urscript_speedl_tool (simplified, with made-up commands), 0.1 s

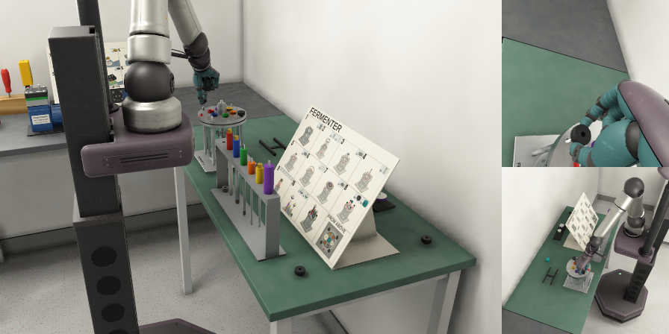R -163 494 1566, -1 100 0, 16 0 99, 10, tips 15 30 124, 15 66 125, 7 45 62, -10 43 56, -22 42 51. Base. Camera 711, 0 43 90, 100 0 0

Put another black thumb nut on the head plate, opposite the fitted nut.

speedl(in_tool([0.000, 0.000, 0.000, 0.00, 0.00, 0.00]), a=5)
rq_move(255)
set_thumb([0.000, 0.000, 0.000])
set_index([0.000, 0.000, 0.000])
set_middle([0.000, 0.000, 0.000])
set_ring([0.000, 0.000, 0.000])
set_little([0.000, 0.000, 0.000])
set_base([0.000, 0.000, 0.00])
